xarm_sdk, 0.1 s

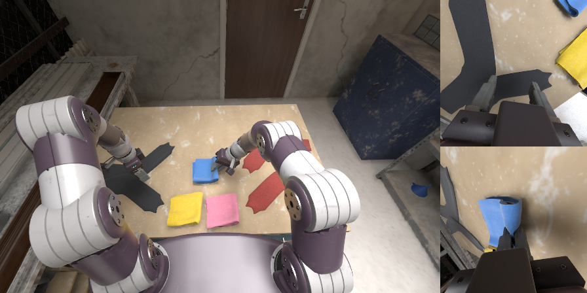R 469 24 854, -1 57 -82, -1 -82 -57, 10. L 408 317 932, 5 -8 -100, -81 -59 1, 64. Base. Head 0 52. Camera 18 1 1597, 62 0 -79, 0 -100 0
right.set_servo_cartesian([469.2, 23.7, 853.8, -145.4, 0.7, 0.1])
right.set_gripper_position(95)
left.set_servo_cartesian([408.2, 317.4, 931.9, 179.5, -5.5, -54.0])
left.set_gripper_position(582)
base.move(0.0, 0.0, 0.0)
head.move(0.0, 51.9)

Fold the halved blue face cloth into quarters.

right.set_servo_cartesian([469.0, 23.4, 853.8, -144.9, 0.7, 0.1])
right.set_gripper_position(375)
left.set_servo_cartesian([408.3, 317.3, 931.9, 179.5, -5.5, -54.0])
